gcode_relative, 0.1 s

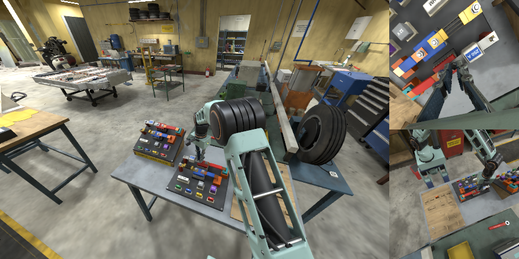R 506 336 86, 0 0 -100, 36 93 0, 12. Base. Camera 1 167 691, 75 30 -59, 37 -93 0

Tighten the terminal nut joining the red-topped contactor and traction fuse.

G91 G1 X0.0 Y0.0 Z0.0 A0.0 B0.0 C-12.0 S0.2
